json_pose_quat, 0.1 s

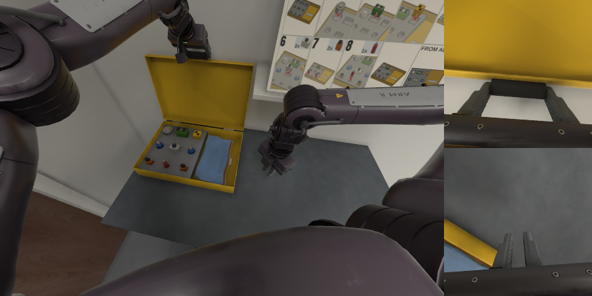R 342 -254 120, 0 1 -100, -96 -27 0, 15. L 751 -94 380, 62 -31 -72, 44 90 0, 80. Base. Head -15 52. Camera 128 -22 600, 59 -16 -79, -26 -97 0
{"right": {"position": [0.342, -0.254, 0.120], "rotation": [0.002, -0.798, 0.603, 0.003], "gripper": 0.015}, "left": {"position": [0.751, -0.094, 0.380], "rotation": [0.365, 0.211, 0.903, -0.087], "gripper": 0.080}, "base": [0.000, 0.000, 0.000], "head": [-0.263, 0.906]}

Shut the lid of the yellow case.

{"left": {"position": [0.749, -0.093, 0.380], "rotation": [0.365, 0.207, 0.904, -0.085], "gripper": 0.074}, "head": [-0.261, 0.907]}
